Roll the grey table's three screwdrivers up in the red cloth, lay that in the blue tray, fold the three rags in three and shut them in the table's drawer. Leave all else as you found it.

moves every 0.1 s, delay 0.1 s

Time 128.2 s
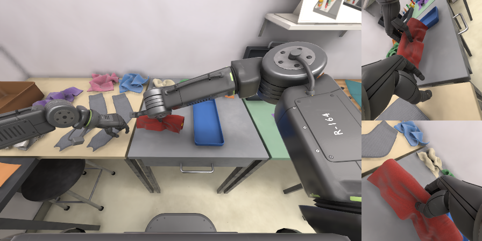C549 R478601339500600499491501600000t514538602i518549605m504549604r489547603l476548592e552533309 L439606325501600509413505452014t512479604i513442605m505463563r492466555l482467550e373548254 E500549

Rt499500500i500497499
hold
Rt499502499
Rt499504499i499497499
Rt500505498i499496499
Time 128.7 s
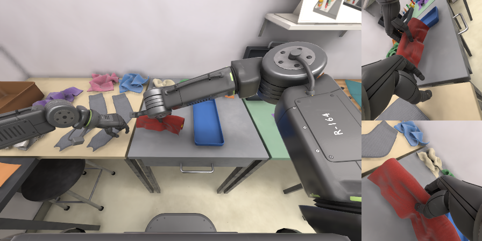C549 R478601339500600499491501600000t514536603i518549605m504549604r489547602l476547592e552533309 L439606325501600509413505452014t512479604i513442605m505463563r492466555l482467550e373548254 E500549

Rt500506498m500499500
Rt500507497i500495498
Rt500508497i500494498m500498500
Rt500509496m500498499l500499500
Rt501510496i500493498
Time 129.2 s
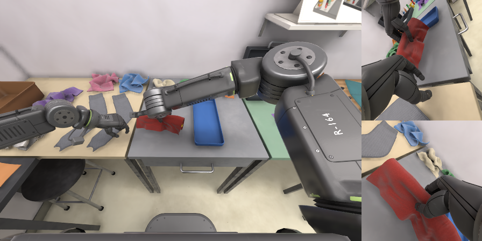C549 R478601339500600500491501600000t514537602i517549605m504549604r489547602l476547592e552533309 L439606325501600509413505452014t512479604i513442605m505463563r492466555l482467550e373548254 E500549

Rt501511495i500492497m500497499r501498500
hold
hold
hold
Rt500511495
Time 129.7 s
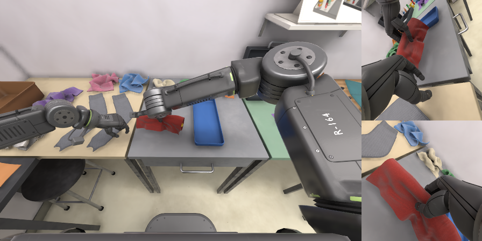C549 R478601339500600500491501600000t514537602i518549605m504548604r490546603l476547592e552533309 L439606325501600509413505452014t512479604i513442605m505463563r492466555l482467550e373548254 E500549

hold
Rt500510496m500498499
Rt500504499i499496499m500499500
Rt499503499m499500500
Rt500505499
Rt500506498i500494498m500499499l500499500
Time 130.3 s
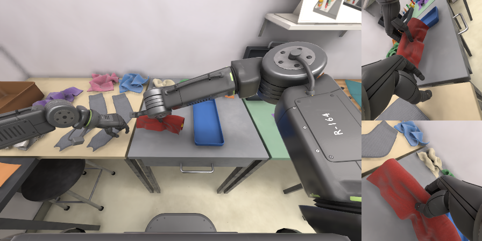C549 R478601339500600499491501600000t514537603i517549605m503548605r490546603l476547592e552533309 L439606325501600509413505452014t512479604i513442605m505463563r492466555l482467550e373548254 E500549

Rt500508497r500498499
Rt500509496i500493497m501498499
Rt501510496i499492497
Rt501511495m500497499
Rt501512495i499491497
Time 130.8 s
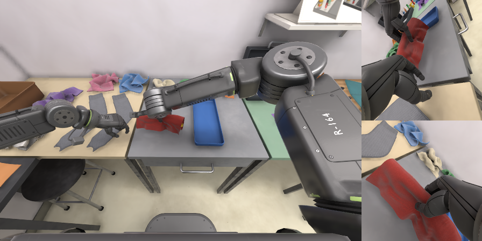C549 R478601339500600499491501600000t514537603i517549605m504548604r489545603l476546592e552533309 L439606325501600509413505452014t512479604i513442605m505463563r492466555l482467550e373548254 E500549

R504498499500497500500
R509496501500493500500
R515493502500489500500
R519492504501486500500
R521491504501484500500
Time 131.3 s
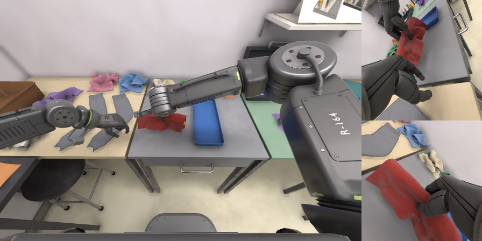C549 R481600339500600499484501599000t514538603i517549605m503547604r489545602l476546592e556533309 L439606325501600509413505452014t512479604i513442605m505463563r492466555l482467550e373548254 E500549

R522492504500483500500
R522492505500483500500
R523492505500482500500
R524492506500482500500e532497491
R525493506500481500500e531497490
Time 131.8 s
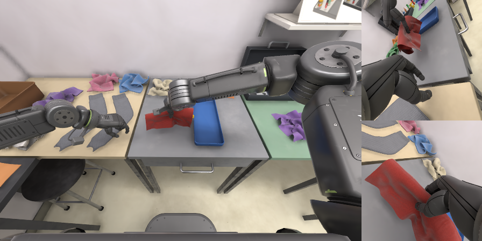C549 R489597342500600500461500592000t514538603i517549605m503547604r489545602l476546592e569532307 L439606325501600509413505452014t512479604i513442605m505463563r492466555l482467550e372548254 E500549

R525494506500481500500t501510495i500491497
R525495507500480500500t501510496i500492497
R524495507499480500500t501511495i500491497
R525497508499480500500t500506498i500494498m500499500
R525498507500480500500t500502499i500496499m500501500
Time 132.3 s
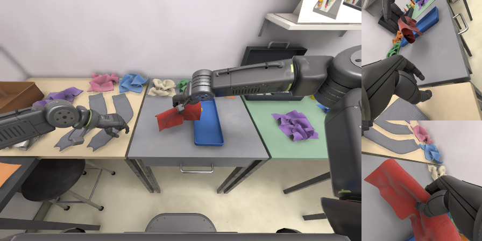C549 R498595345501600500437501578000t514537603i517549605m503547604r489545602l476546592e581532303 L438606325501600509413505452014t512479604i513442605m505463563r492466555l482467550e372548254 E500549

R525499508500479500500
R524499508501479501500t500503499m501500500
R524499509500479501500t500505498i500495498m500499500
R524499509500480501500t500507498i500495498e514514495
R524500509500480500500t500508497i500494498m500498499
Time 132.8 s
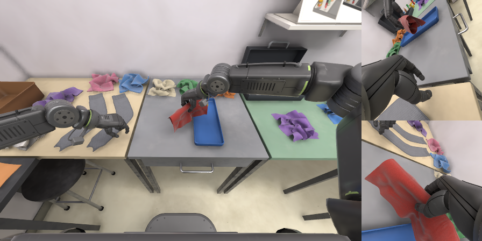C549 R508595349500600499418500557000t514536603i518548605m504548604r489545602l476546592e590536299 L438606325501600509413505452014t512479604i513442605m505463563r492466555l482467550e372548254 E500549

R523500508501480500500t500509497
R522501508501480500500t501510496i499493498
R521501508501481500500t501511495i499492497m500498499
R521502508500482500500t501512495
R520502509500483500500t501513494i500491496m500497499
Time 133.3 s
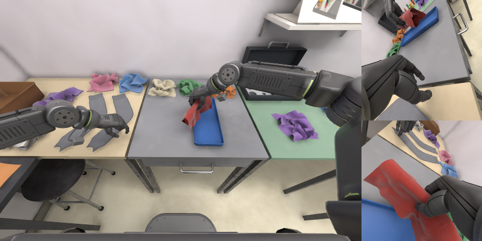C549 R517596352500600500405500532000t514537603i517548605m503547604r489545602l476546592e594543298 L438606324501600509413505452014t512479604i513442605m505463563r492466555l482467550e372548254 E500549

R518503508500483500500
R517503508501484500500i500491497
R516504507500484499500
R514502506500488499500
R509501503500492500500
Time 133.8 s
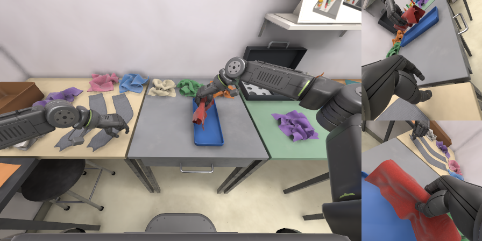C549 R524597356500600500400500510000t514537603i518548605m503547604r489545602l476546592e594548299 L438606324500600509413505452014t512479604i513442605m505463563r492466555l482467550e372548254 E500549

hold
hold
hold
hold
hold
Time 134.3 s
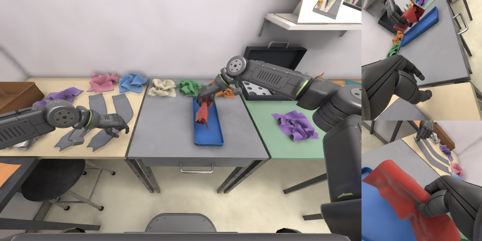C549 R525598357500600500400500505000t514537603i518548605m503547604r489545602l476546592e593549299 L438606324501600509413505452014t512479604i513442605m505463563r492466555l482467550e372548254 E500549

hold
hold
R500499499
hold
hold
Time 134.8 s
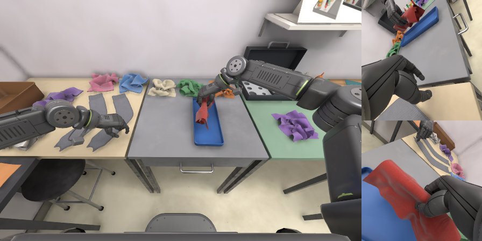C549 R525598357500600500400500505000t514537603i518548605m503547604r489545602l476546592e593549299 L438606324500600509413505452014t512479604i513442605m505463563r492466555l482467550e372548254 E500549

hold
hold
hold
hold
hold
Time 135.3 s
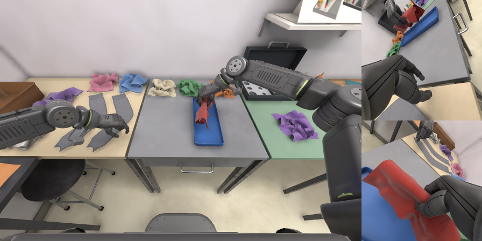C549 R525598357500600500400500505000t514537603i518548605m503547604r489545602l476546592e593549299 L438606324500600509413505452014t512479604i513442605m505463563r492466555l482467550e372548254 E500549

hold
hold
hold
hold
hold
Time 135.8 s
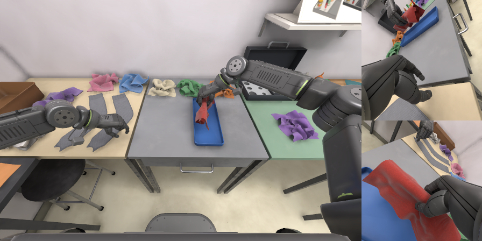C549 R525598357500600500400500505000t514537603i518548605m503547604r489545602l476546592e593549299 L438606324501600509413505452014t512479604i513442605m505463563r492466555l482467550e372548254 E500549

R500500499
R496502497501497500500
R492504496501494500500
R488506495500491500500e488503507
R487508495500489500500e486502508
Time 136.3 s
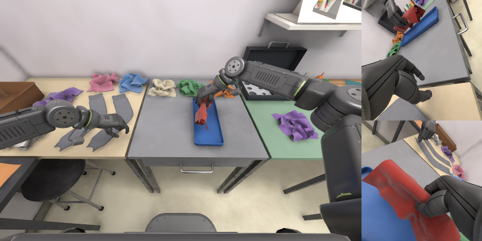C549 R524599356500600500400500501000t514537603i518548605m503547604r489545602l476546592e592550300 L438606324500600509413505452014t512479604i513442605m505463563r492466555l482467550e372548254 E500549

R489510495500488500500e486504509
R491512495500488500500
R495514496500491500500
R498516496500493500500
R500517497
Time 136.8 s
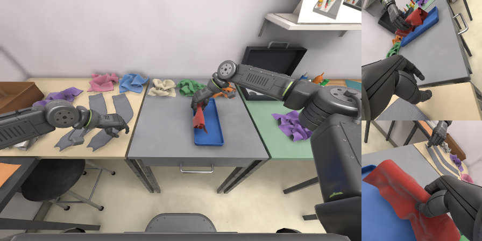C549 R520604355500600500401500486000t514537603i518548605m503547604r489545602l476546592e588552302 L438606324501600509413505452014t512479604i513442605m505463563r492466555l482467550e372548254 E500549

R502517498
R504515498
R507513499
R511510499
R514509499
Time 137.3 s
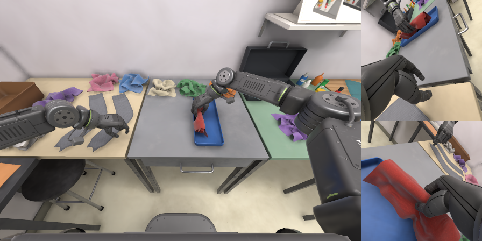C549 R521610354500600500401500484000t514537603i518548605m503547604r489545602l476546592e587556302 L438606324501600509413505452014t512479604i513442605m505463563r492466555l482467550e372548254 E500549

R516506499
R516504499
R512502499
hold
hold
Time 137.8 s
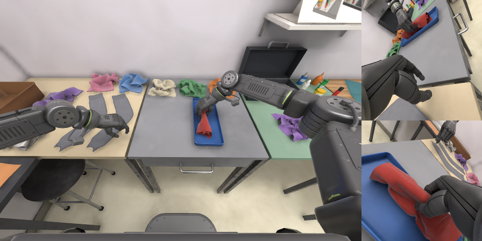C549 R526613354500600500401500484000t514537603i518548605m503547604r489545602l476546592e590557301 L438606324501600509413505452014t512479604i513442605m505463563r492466555l482467550e372548254 E500549

hold
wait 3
R500498499
hold
hold
hold
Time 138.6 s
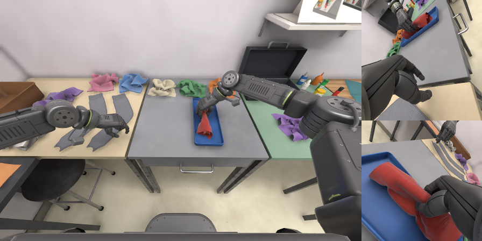C549 R527613354500600500401500484000t514537603i518548605m503547604r489545602l476546592e590558301 L438606324501600509413505452014t512479604i513442605m505463563r492466555l482467550e372548254 E500549

hold
hold
R504501498
R507504498500501500500
R510505498
R510506499
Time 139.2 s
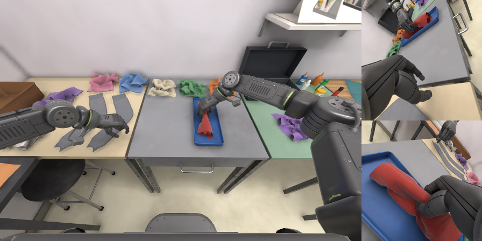C549 R528613354500600500401500484000t514537603i518548605m503547604r489545602l476546592e591558300 L438606324501600509413505452014t512479604i513442605m505463563r492466555l482467550e372548254 E500549

R511506499500501500500
R511507499
R509507499
hold
R503506500
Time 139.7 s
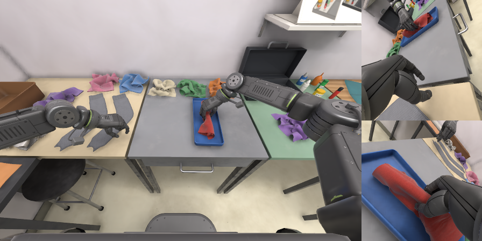C548 R531614355500600500401500485000t514537603i518548605m503545602r490544602l476546592e593559300 L438606325501600509413505452014t512479604i513442605m505463563r492466555l482467550e372548255 E500549

hold
hold
hold
hold
hold
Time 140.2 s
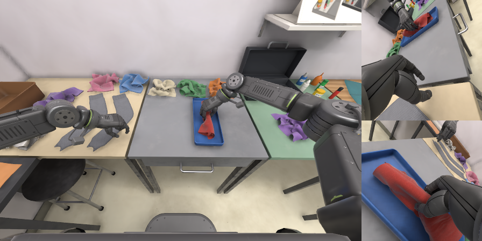C548 R531614355499600501401500485000t514536603i518548605m503545602r490544602l476546592e593559300 L438606325501600509413505452014t512479604i513442605m505463563r492466555l482467550e372548255 E500549

R502506499
Rt500509497i499494498m500500502r500500501l500501500
Rt499499500i499499499m500504503r500504501l500505500
R502507499t499493501i499502500m500506503r500505500l500506500
Rt498492501i500503501m500507504r500507500e498500501
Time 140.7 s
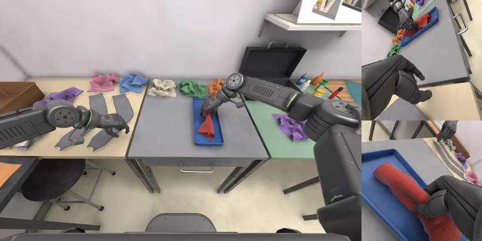C548 R531614355500600500401500485000t514534604i518547605m504544601r490546602l477548592e593559300 L438606325501600509413505452014t512479604i513442605m505463563r492466555l482467550e372548255 E500549

Rt498493501i500504501m500509505r500505500l500504500
R501506500t499493500i500506501m500512506r500505500l500504500
Rt499494500i500505500m499516507
R500506499m499518508r500502500
Ri500501500m499519508
